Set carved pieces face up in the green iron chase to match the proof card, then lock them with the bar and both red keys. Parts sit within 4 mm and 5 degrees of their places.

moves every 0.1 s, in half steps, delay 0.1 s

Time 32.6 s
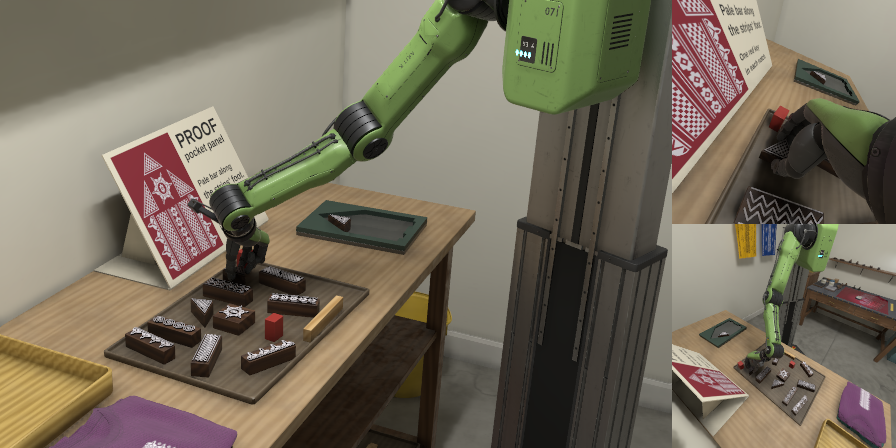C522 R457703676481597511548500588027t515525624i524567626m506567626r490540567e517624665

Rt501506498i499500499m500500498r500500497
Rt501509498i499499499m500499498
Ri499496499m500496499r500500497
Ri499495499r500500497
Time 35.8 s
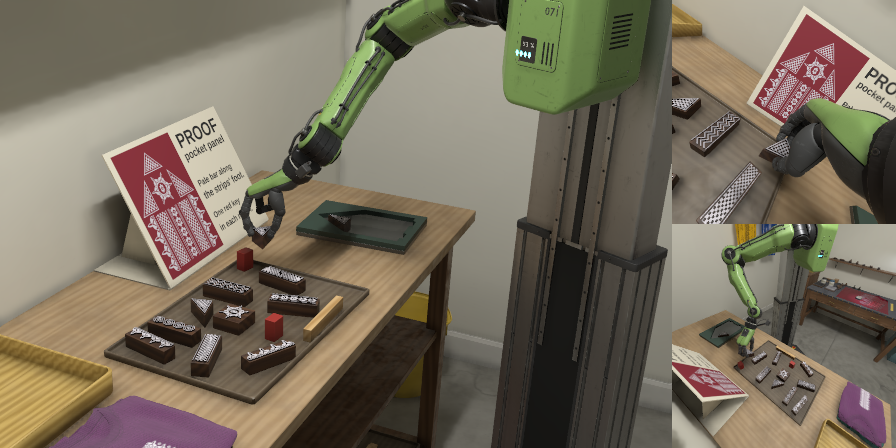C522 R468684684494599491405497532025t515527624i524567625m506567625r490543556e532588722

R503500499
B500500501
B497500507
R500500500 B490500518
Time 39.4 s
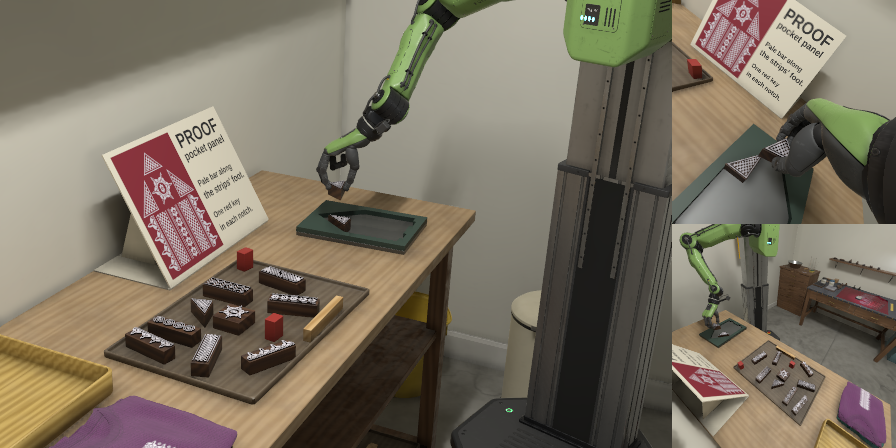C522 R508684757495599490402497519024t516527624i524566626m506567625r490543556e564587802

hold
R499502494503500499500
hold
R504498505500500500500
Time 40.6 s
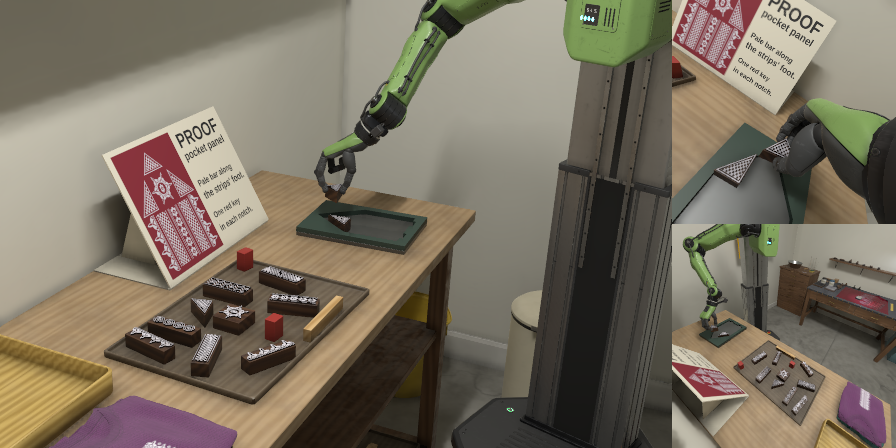C522 R505688761493599487404497529024t514527624i524566626m506567625r490543556e568592803

R490544508
R496540502498504499500
R498534499
R498528499501500498500
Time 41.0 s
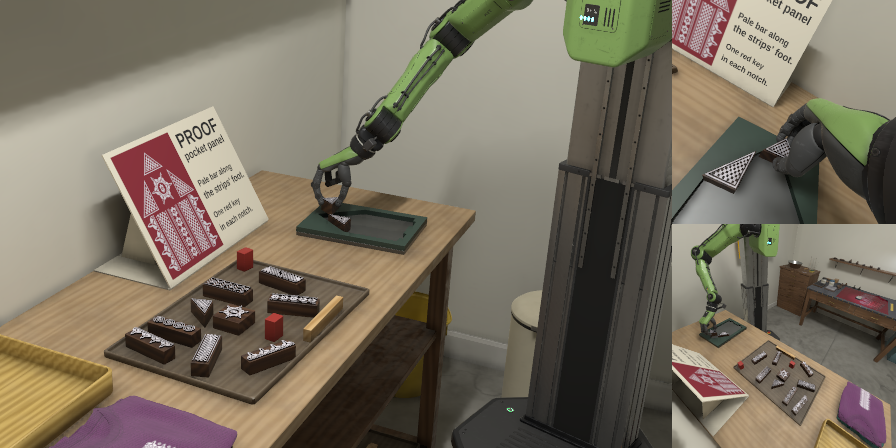C522 R503697762493599485406499535024t514527624i524566626m506567625r490543556e573602799

R498522499
R497514501t502508498m500497499
R496506500
R493502500
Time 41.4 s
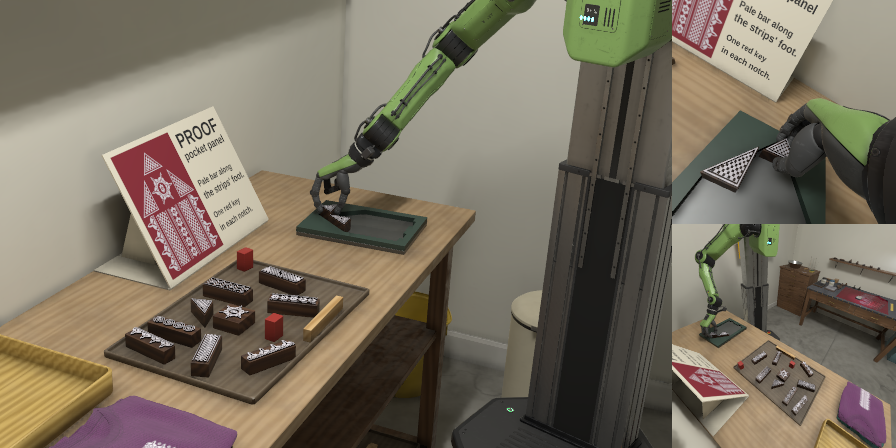C522 R503701762494599486406499535024t515527624i524566626m506567625r490543556e575607795

R491500499
R493500500
R496500500500500500500
R497502501
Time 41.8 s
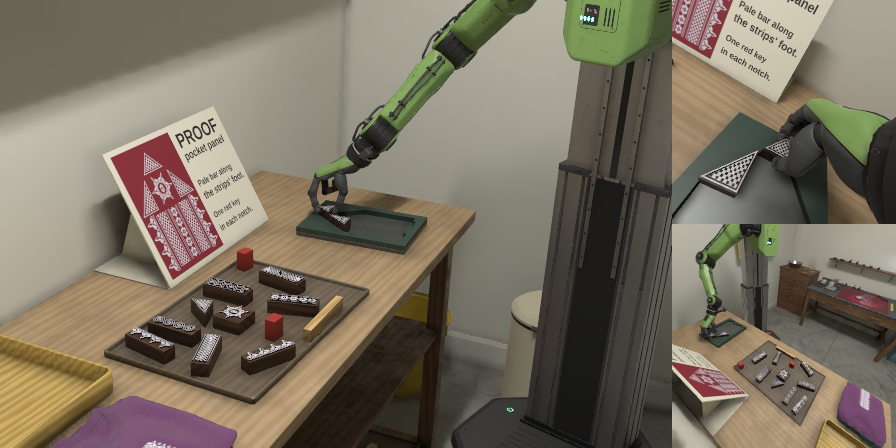C522 R501702762493599486406499535024t516527624i524566626m506567625r490543556e575608794

hold
R500502500
hold
hold
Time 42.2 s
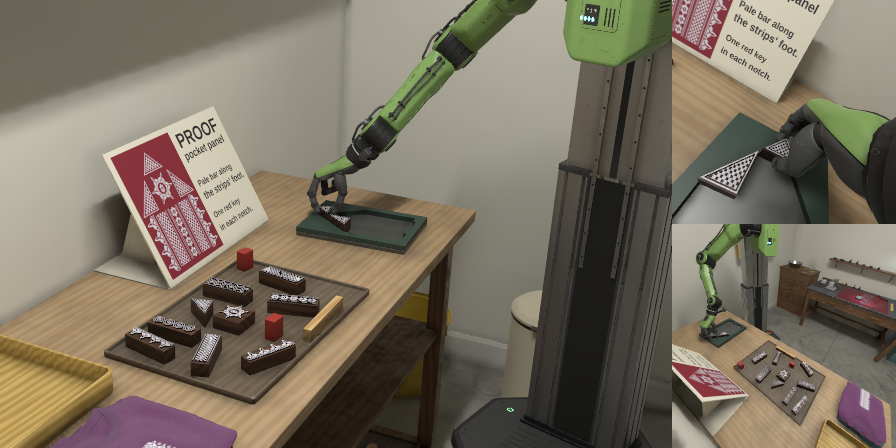C522 R501702762493599486406499535024t516527624i524566626m506567625r490543556e575608794

Rt500506499i499496499m500498500
Rt500502500i500499500m500499500
Rt500499500i500501500m500501500
Rt500498500i500502500m500503500
Rt500497500i500504500m500504500
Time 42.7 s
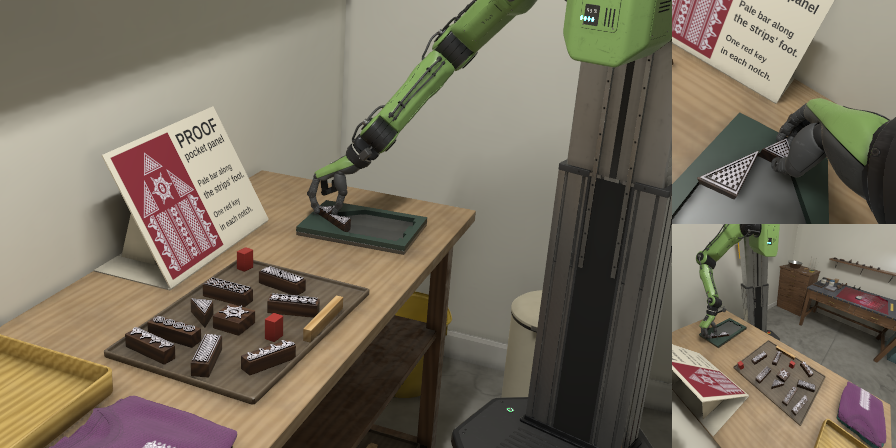C522 R501702762493599486406499535027t516526624i524567626m506567625r490543556e575609794

Rt500496500i500504500m500505500
Rt500494500i500507500m500508501r500498504
Rm500508501r500497506
Ri500503500m500508501r500497507
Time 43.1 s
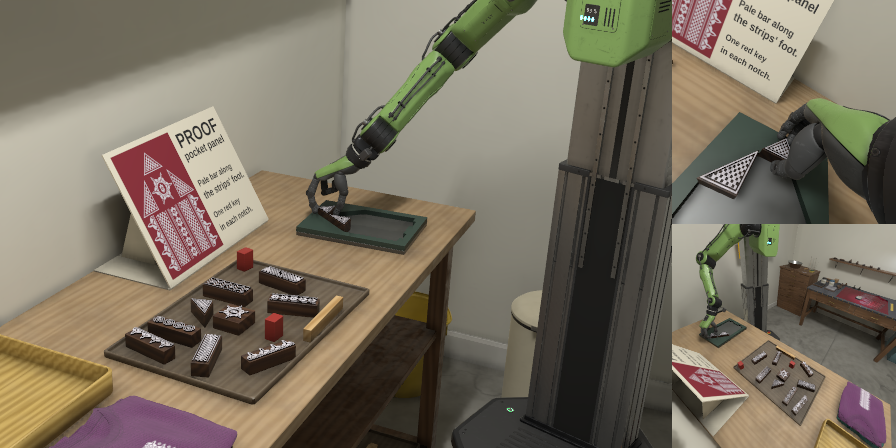C522 R501702762493599486406499535038t515521624i524574626m506573625r490542558e575609794

Rr500499505
R500500500r500500504
R500492500
R500482500500500500500
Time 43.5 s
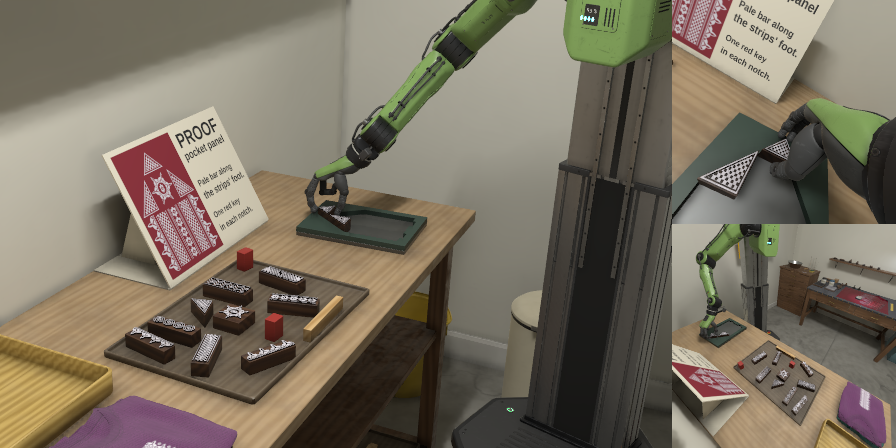C522 R501702762493599486406499535043t515519624i524575626m506578625r490540565e575608794

R502468501499500502500m500498500
R500454500501500503500m500496500
R496432495507494504500
R493422493511484505500t500495500i499504500m500503500
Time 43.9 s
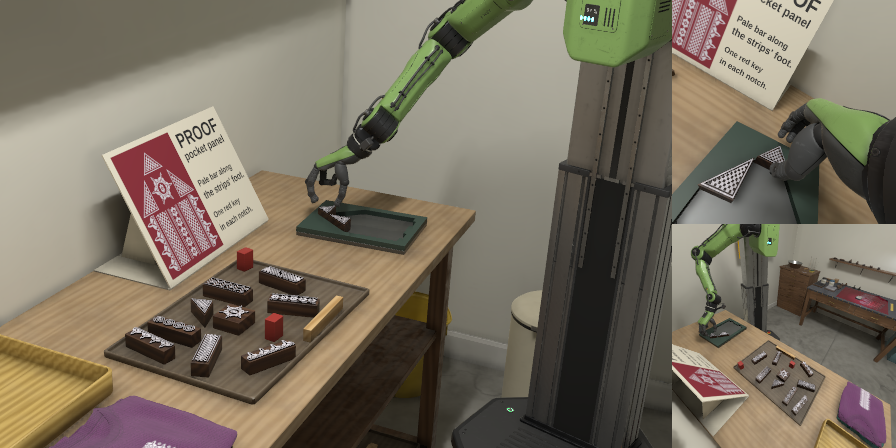C522 R501694762491599486406497535042t515519624i524575626m506576626r490540566e572602798

R489448507511472502500t500494500i499505500m500505500
R485486524508464495500
R483506534504456493500i500502500
R482506536500452493500
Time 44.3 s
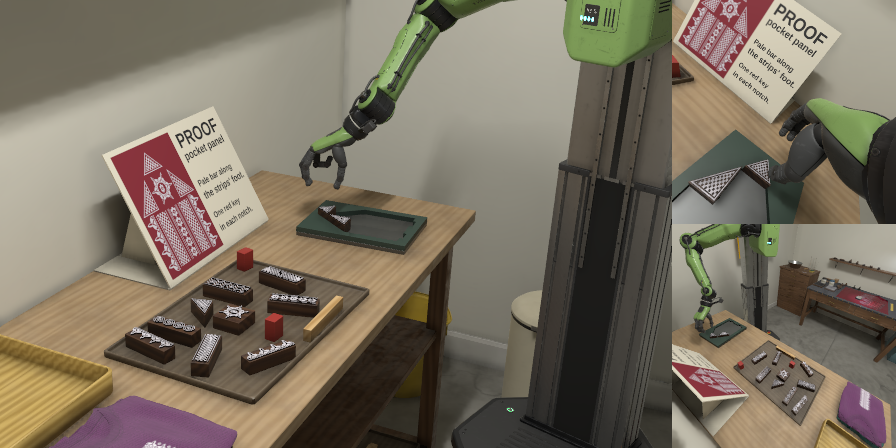C522 R498686765494599491401495514052t515513624i523580626m506581626r490540566e563588802

R484502537500454493500
R488496537502456494500
R491490537500456496500
R494484539499456494500
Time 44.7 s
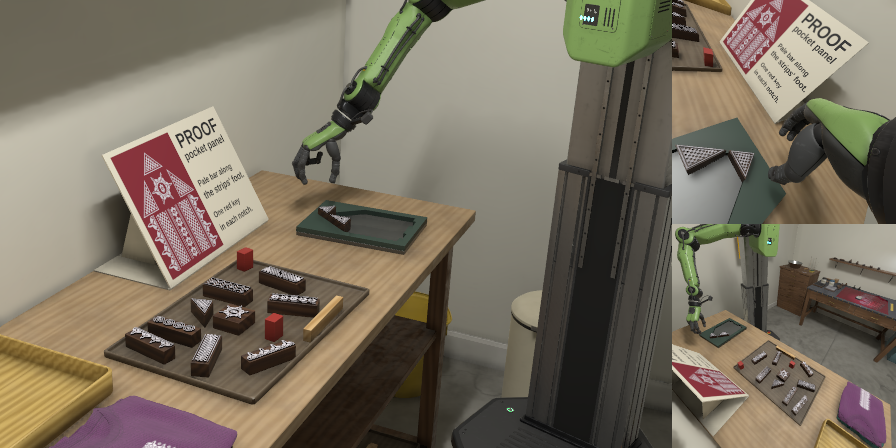C522 R495686773502600491402500480053t515513624i523580626m506581626r490540566e560581802

R498478541497456493500
R501474543496458495500
R502468542496460495500
R507462542495460497500
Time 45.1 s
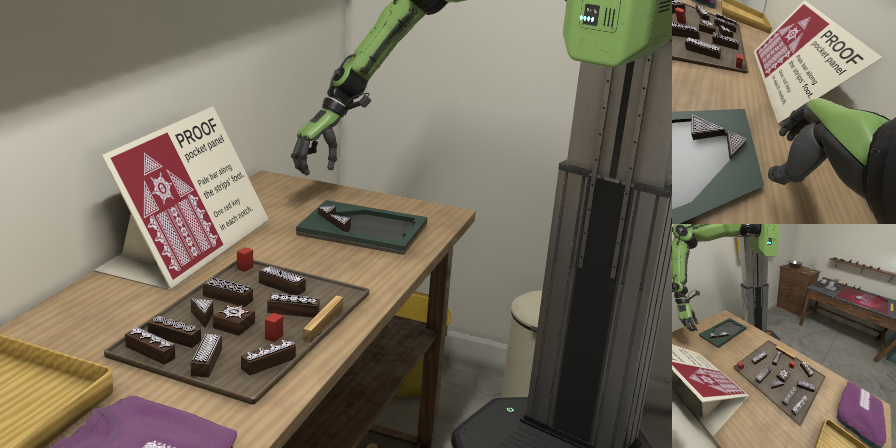C522 R495681782508599491413503451053t515513624i523580626m506581626r490540566e557577802

R508456543495460497500
R512452545494460498500
R515446547494462498500
R518442547493464500500
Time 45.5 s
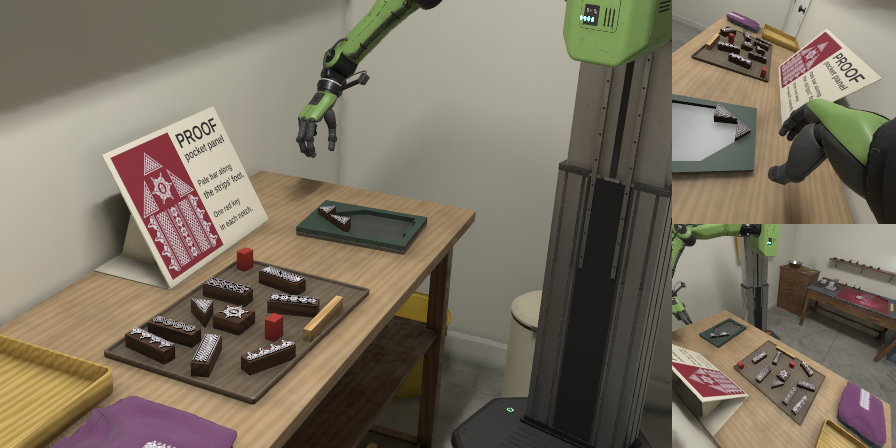C522 R497672791512599490431501428053t515513624i523580626m506581626r490540566e554574801

R518442542493466500500
R519446538493470500500
R516456531494478498500
R511468521496484500500
